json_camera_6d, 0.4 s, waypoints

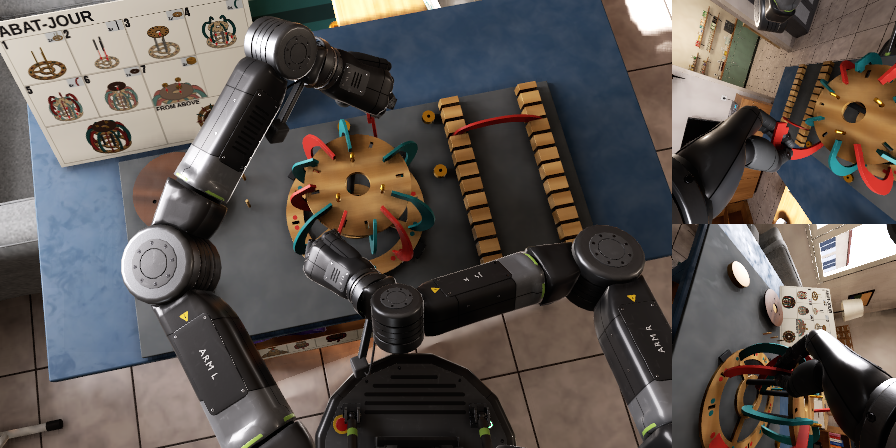R -4 46 1031, 9 -29 95, -94 -34 -1, 0, tips 14 38 124, 23 52 126, 6 53 125, -10 43 56, -22 42 51. L 47 -186 982, 11 -6 99, -95 -30 9, 0, tips 15 -41 123, 24 -51 125, 6 -53 125, -10 -43 56, -22 -42 51. Base. Camera 1165, -1 -27 -96
{"right": {"position": [-0.004, 0.046, 1.031], "rotation": [-0.323, 0.895, 0.307, -0.942, -0.336, -0.013], "gripper": 0.000, "thumb": [0.014, 0.038, 0.124], "index": [0.023, 0.052, 0.126], "middle": [0.006, 0.053, 0.125], "ring": [-0.010, 0.043, 0.056], "little": [-0.022, 0.042, 0.051]}, "left": {"position": [0.047, -0.186, 0.982], "rotation": [-0.295, 0.951, 0.094, -0.949, -0.303, 0.089], "gripper": 0.000, "thumb": [0.015, -0.041, 0.123], "index": [0.024, -0.051, 0.125], "middle": [0.006, -0.053, 0.125], "ring": [-0.010, -0.043, 0.056], "little": [-0.022, -0.042, 0.051]}, "base": [0.000, 0.000, 0.000]}

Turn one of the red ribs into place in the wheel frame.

{"right": {"position": [-0.003, 0.048, 1.036], "rotation": [-0.330, 0.893, 0.307, -0.940, -0.341, -0.018], "gripper": 0.000, "thumb": [0.017, 0.055, 0.118], "index": [0.021, 0.041, 0.122], "middle": [0.005, 0.047, 0.122], "ring": [-0.011, 0.043, 0.056], "little": [-0.021, 0.041, 0.051]}, "left": {"position": [0.047, -0.185, 0.982], "rotation": [-0.295, 0.951, 0.094, -0.949, -0.303, 0.089], "gripper": 0.000, "thumb": [0.014, -0.056, 0.117], "index": [0.023, -0.049, 0.124], "middle": [0.005, -0.041, 0.118], "ring": [-0.010, -0.043, 0.056], "little": [-0.021, -0.041, 0.052]}, "base": [0.000, 0.000, 0.000]}
